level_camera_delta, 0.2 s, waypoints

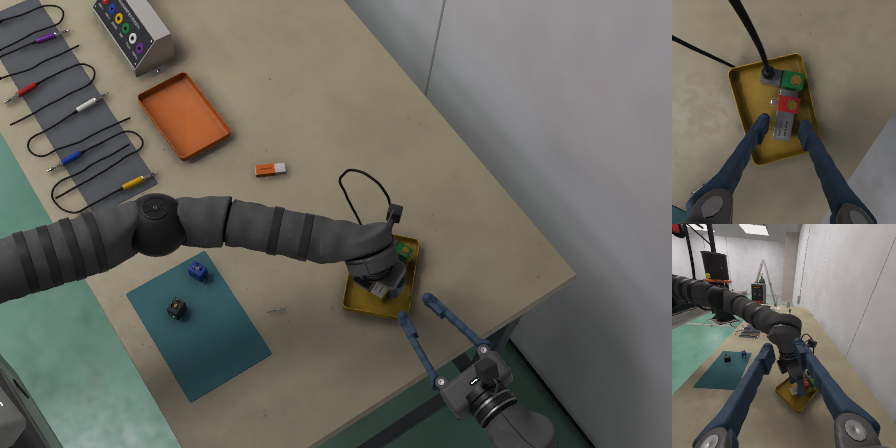R 163 1236 510, -54 11 83, 80 -24 55, 30. L 133 1503 685, 17 96 23, 83 -2 -56, 46. Camera 2399, 3 88 47, 100 -3 0

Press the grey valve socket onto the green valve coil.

R500500500 L494449494500500500524
